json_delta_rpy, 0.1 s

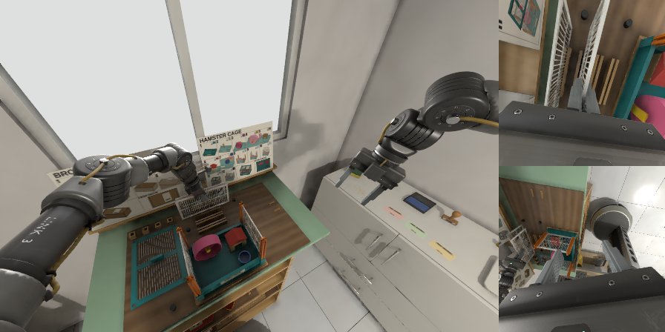R 462 -325 1247, 0 31 -95, -71 -68 -22, 70. L 688 180 990, 10 -22 -97, -91 -42 0, 4. Base. Camera 137 -5 1620, 78 -4 -63, -6 -100 0

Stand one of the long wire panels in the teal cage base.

{"left": {"position": {"x": -10.7, "y": -5.1, "z": 22.7}, "grip": 0.00}}
